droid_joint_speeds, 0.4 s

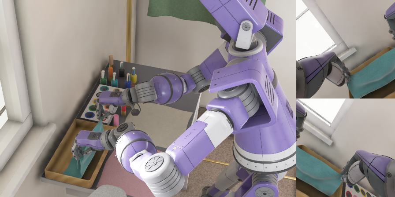R joints 44 12 -53 104 -19 -75 57, 524 9 125, 37 0 -93, 93 0 37, 0, tips 16 34 124, 21 49 125, 4 47 125, -13 47 121. L joints 75 59 -91 114 -3 -55 92, 524 212 126, 38 0 -92, -92 0 -38, 0, tips 18 -37 124, 22 -50 126, 4 -45 124, -13 -47 122. Torso joints 495. Base. Camera 63 1243 1281, 17 -76 -63, -97 -25 4

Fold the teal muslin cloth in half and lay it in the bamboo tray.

[-0.02, 0.00, 0.00, 0.00, 0.03, -0.03, -0.02, 1.00, 0.000, 0.000, 0.000, 0.000, 0.000, 0.000, 0.000, 0.000, 0.000, 0.000, 0.000, 0.000, -0.01, 0.00, -0.01, 0.00, 0.07, 0.00, -0.03, 1.00, 0.000, 0.000, 0.000, 0.000, 0.000, 0.000, 0.000, 0.000, 0.000, 0.000, 0.000, 0.000, 0.000, 0.000, 0.000, 0.000]
